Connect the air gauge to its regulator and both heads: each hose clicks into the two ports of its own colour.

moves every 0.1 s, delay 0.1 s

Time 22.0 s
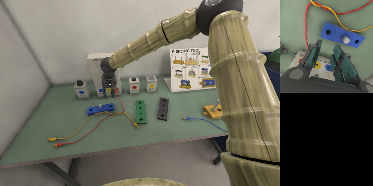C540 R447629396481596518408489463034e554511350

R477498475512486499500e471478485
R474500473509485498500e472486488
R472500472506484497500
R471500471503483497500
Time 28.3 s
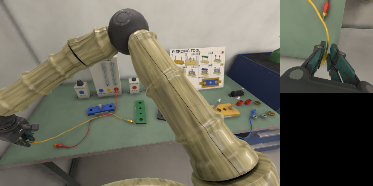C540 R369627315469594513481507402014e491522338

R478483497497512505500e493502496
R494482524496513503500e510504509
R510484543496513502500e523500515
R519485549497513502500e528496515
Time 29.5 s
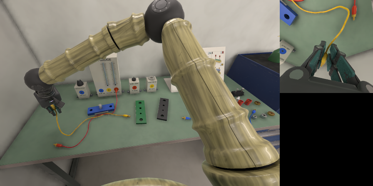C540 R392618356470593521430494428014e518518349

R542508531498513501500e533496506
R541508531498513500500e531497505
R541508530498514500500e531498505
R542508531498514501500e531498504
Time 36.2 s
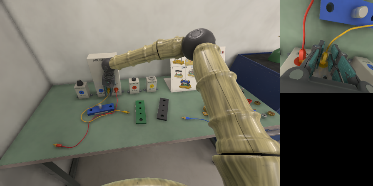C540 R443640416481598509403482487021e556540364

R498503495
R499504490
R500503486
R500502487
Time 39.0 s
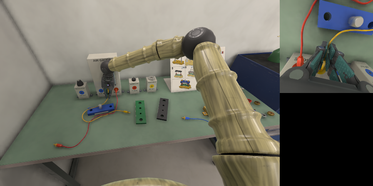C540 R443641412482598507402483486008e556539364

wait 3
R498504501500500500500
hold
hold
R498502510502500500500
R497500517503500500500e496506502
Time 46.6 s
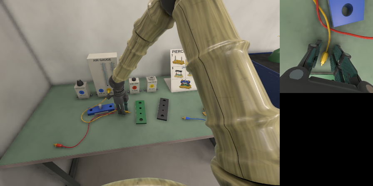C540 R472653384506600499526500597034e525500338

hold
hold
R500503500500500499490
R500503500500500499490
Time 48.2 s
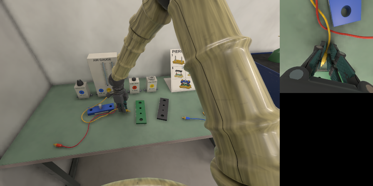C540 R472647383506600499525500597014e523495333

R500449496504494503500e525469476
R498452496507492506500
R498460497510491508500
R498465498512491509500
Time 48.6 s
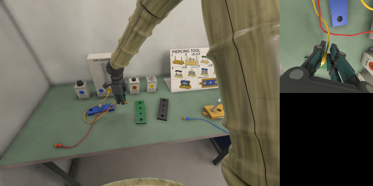C540 R471624382499600508515492599014e534479319

R499467498513491508500e519475469
R499463498513490507500e521477469
R499456497511489505500e525479470
R499451496507488501500e531483476
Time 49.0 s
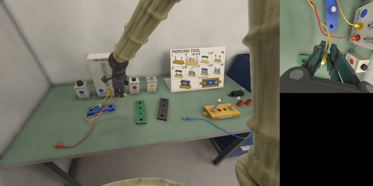C540 R471610381487596524504476597014e541471308

R499449496503487497500e536489483
R499449496502487496500e541495491
R498449496502487496500e541498494
R499447496502487496500e535498493
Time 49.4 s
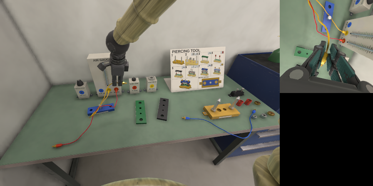C540 R471588379483594528485469594014e556465300

R499447496501486496500
R498448495501486496500
R499449496502487496500e522499492
R504449497503487496500e522500493
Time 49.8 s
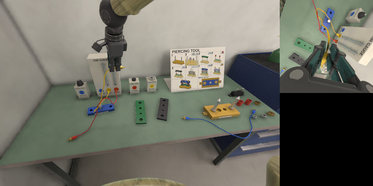C540 R470565377483595528464468588014e570464296

R511453499503487495500e524502494
R526470504502487494500
R540489510502487494500
R546509514502487494500e537512504
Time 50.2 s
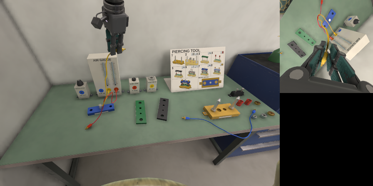C540 R479545377485595528443468576014e585466293

R545521514503488494500e535514508
R543527514503488494500e532515508
R541527513503487493500e530515507
R541528512502487493500e528516507
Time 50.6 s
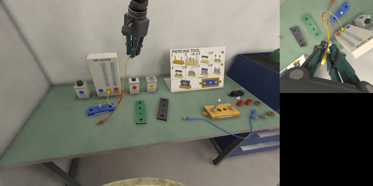C540 R499554383488595529427471562014e600473296

R541529513502488493500e527516507
R538532514502488493500e525518509
R534535515502487493500e521518510
R528539515502487494500e517518513
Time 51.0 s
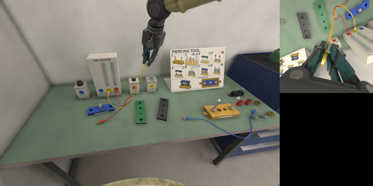C540 R514566388491595530415477547014e609479299

R524542516502487494500e512517516
R518545516502487494500e506517520
R513548516502487494500e502517522
R508549515502487495500e498517524
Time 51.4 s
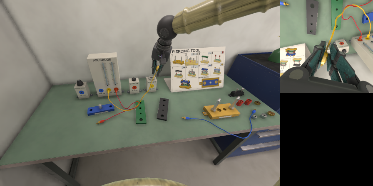C540 R526587396494595531405485526014e615489309

R505548515501487496500
R505547515498487498500
R504546514495487501500
R503544514492487505500
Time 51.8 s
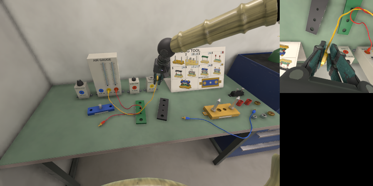C540 R529606403493595530401491509014e615496318

R503542516491488506500
R502544519494490505500
R500544522497491503500e502539527
R499538521499494501500e497532524
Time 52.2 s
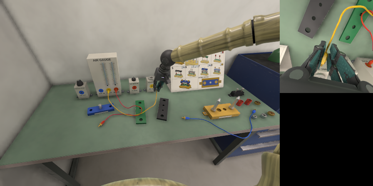C540 R530628411482597515402483490014e619518334

R498530519500497500500e493522519
R498520513501499500500
R498511508
R498504503
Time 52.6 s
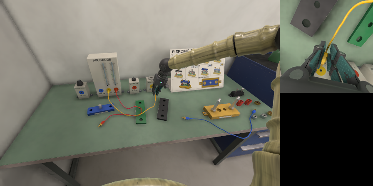C540 R530640418481597513402483486014e617524339

hold
hold
R500499500
R500499501
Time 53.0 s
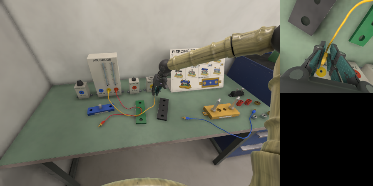C540 R529641419481597514402483486014e616525340

R498497504497500499500
R496496507494499499500
R495495509493499499500
R496496509494499499500
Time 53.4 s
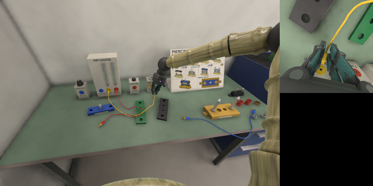C540 R529640421482598508402483486014e615526342

R497497508
R498499506
R499500505
R499500505
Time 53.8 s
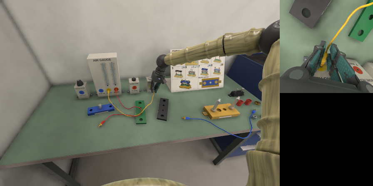C540 R528639425482598504402483486014e611528345

R499500506
R498500508
R498500508
hold
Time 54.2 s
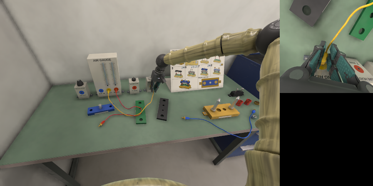C540 R527639426483598503402483486014e610529346

hold
hold
R498500508
R498500512502500501500
R497500515e499506503
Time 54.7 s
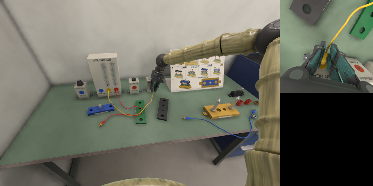C540 R527639427483598503402483486014e609530347

R497500517504500501500
R497501518
R497501517
R498500515
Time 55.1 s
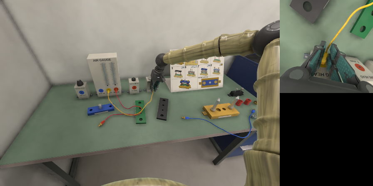C540 R527639429482598503403483486014e609531348

hold
hold
R499500507502501500500
R500500500501500500500
R500499499
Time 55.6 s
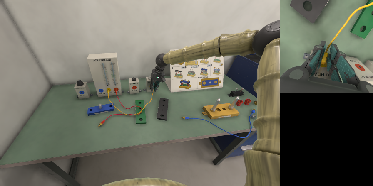C540 R527639428482598503403483486014e610530347

hold
R499499499
R500499499500500500500
hold
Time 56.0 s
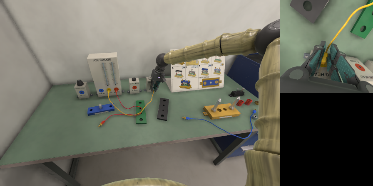C540 R528639428482598504402483486014e610529346

R500499499500500500519
hold
hold
hold
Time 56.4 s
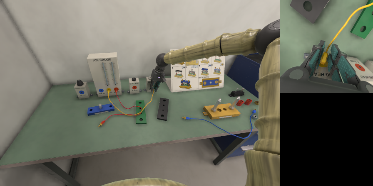C540 R528639428482598503403483486034e610529346

R498500500
hold
hold
hold
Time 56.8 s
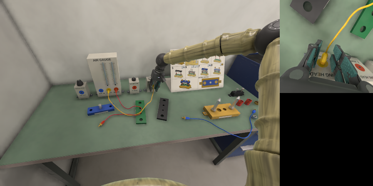C540 R527639428482598503403483486034e610529346

R501495495
R500490490
R496482481501498500500e510489489
R490478472501495500500
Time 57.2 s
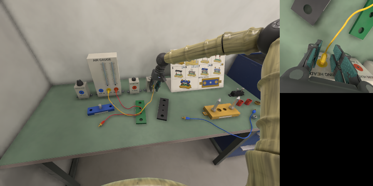C540 R527636425482598504403483485034e612526343

R485481472503490499500
R482488477506485497500
R482493482508484496500
R483496485510485496500e493487496
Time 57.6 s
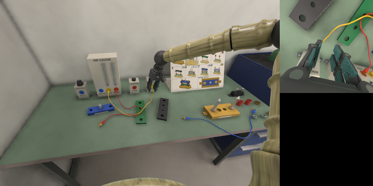C540 R522629415484598507405486471034e612521340

R484497487511486496500
R485498488511487495500
R484498489511487495500
R483499488510486494500
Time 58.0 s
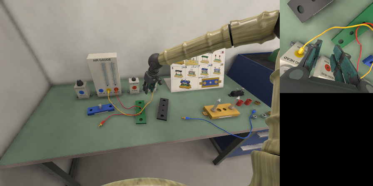C540 R514628408488597522415501447034e606512338

R482499487509485494500e483487499
R481500487507485495500
R480500487505484495500
R479500487503483495500
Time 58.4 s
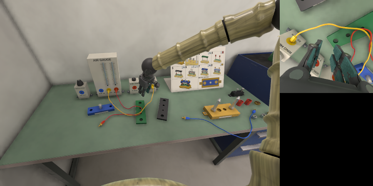C540 R507628404490595531427514433034e600507338

R479500486502482495500
R479500485502482496500e491500504
R479500486501482496500e492501505
R480500486501482496500e490501505
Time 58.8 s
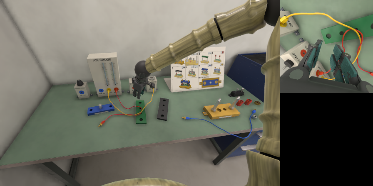C540 R498628398489594532449522417034e594506339

R479500486502483496500e489500504
R479500486502483496500
R479500486501482496500
R479500486501482496500
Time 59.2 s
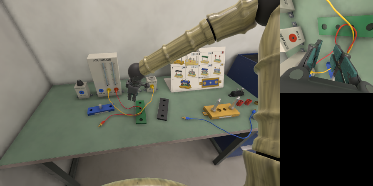C540 R487628391487594531479528406034e587505341

R479501485502482496500
R478500485502482496500e487501504
R479500486502483496500e488502505
R480501487502483496500e487501504
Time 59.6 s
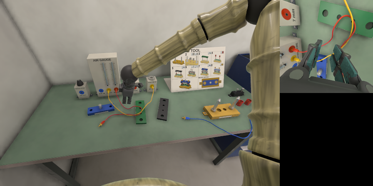C540 R479628385485594529503530405034e582505342

R479501486502482497500e487502504
R479502485501482497500e487504506
R479503486499482496500e487506507
R480504487498482496500e488510509
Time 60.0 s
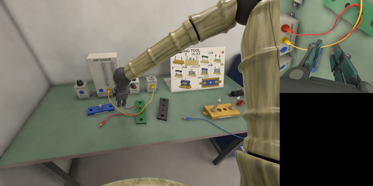C540 R470629379483595528531532410034e576506345

R480505487497482496500e490513510
R481506486496483496500e490515512
R482507486495483496500
R482508488495483496500
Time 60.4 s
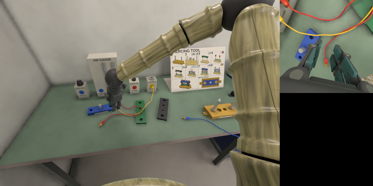C540 R461631373483597519556525421034e571511349

R481510487497482497500
R481512486499483498500
R481514486500486498500
R481516487500489499500e479513508
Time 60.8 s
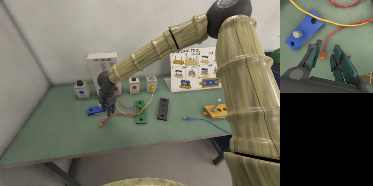C540 R452636367485598509578517439034e562518354

R484513490500493500500e484511506
R490509494e489505503
R496503497e495502501
Re500502501
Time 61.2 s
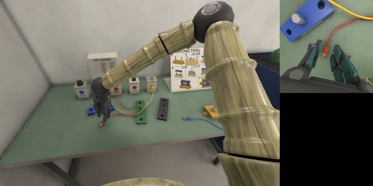C540 R447641363485599508583517446034e557521356

hold
hold
R499504500499500499500
R499508501498500498500
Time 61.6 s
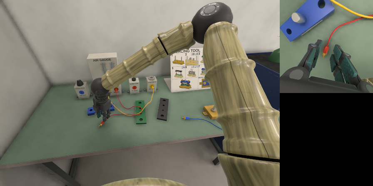C540 R446642363485599508583517446034e556522356

R498513503495501495500
R498517503492501492500
R498519502493501493500
R498519501495500495500
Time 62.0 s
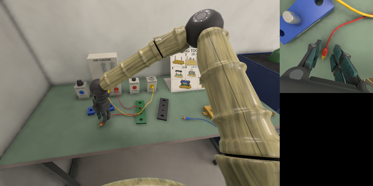C540 R446648364494600499583505444034e551529360

R499514500e494514506
R500508500
R501503501500501500500
hold
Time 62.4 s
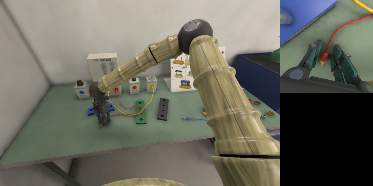C540 R445653365497600496583500444033e549533361

hold
R500503500500500500490
R500502500500500500490
R500503500500500500490
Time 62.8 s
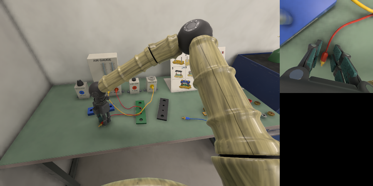C540 R445653365497600496583500444031e549533361

R500502500499500500490
R500502500499500501490
R500502500500500501492
R500502500500500500492
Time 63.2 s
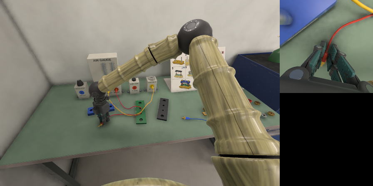C540 R445653365497600496583500444015e549533361

R500502500500500500493
hold
hold
hold
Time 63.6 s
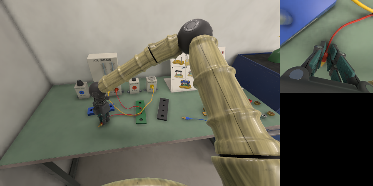C540 R445653365497600496583500444014e549533361

hold
R501496502
R503488503
R507477505500505500500
R509470507500510500500e516482492
